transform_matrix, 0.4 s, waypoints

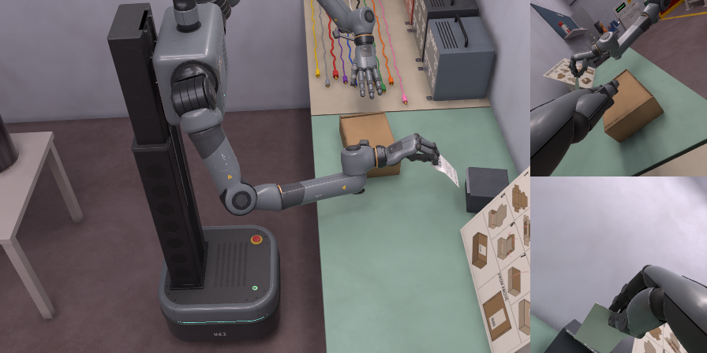R 709 -199 966, 84 1 -54, 54 2 84, 0, tips 17 38 124, 24 52 125, 6 53 124, -13 48 121. L 553 208 919, 0 -15 -99, -10 98 -15, 28, tips 58 -103 74, 33 -143 97, 6 -152 102, -22 -144 97. Base. Camera 350 -1508 2181, -6 72 -69, 100 2 -7
right matrix: -0.014 0.540 0.841 0.709 1.000 0.017 0.006 -0.199 -0.011 0.841 -0.540 0.966; gripper: 0.000; thumb: 0.017 0.038 0.124; index: 0.024 0.052 0.125; middle: 0.006 0.053 0.124; ring: -0.013 0.048 0.121
left matrix: -0.995 -0.098 0.002 0.553 -0.097 0.984 -0.149 0.208 0.013 -0.148 -0.989 0.919; gripper: 0.028; thumb: 0.058 -0.103 0.074; index: 0.033 -0.143 0.097; middle: 0.006 -0.152 0.102; ring: -0.022 -0.144 0.097
base: 0.000 0.000 0.000

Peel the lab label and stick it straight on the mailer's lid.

right matrix: -0.032 0.516 0.856 0.621 0.999 0.022 0.024 -0.173 -0.006 0.856 -0.517 0.967; thumb: 0.018 0.041 0.122; index: 0.023 0.049 0.124; middle: 0.006 0.051 0.124
left matrix: -0.995 -0.097 0.002 0.553 -0.097 0.984 -0.148 0.208 0.012 -0.147 -0.989 0.920; gripper: 0.029; index: 0.033 -0.142 0.097; middle: 0.006 -0.153 0.102
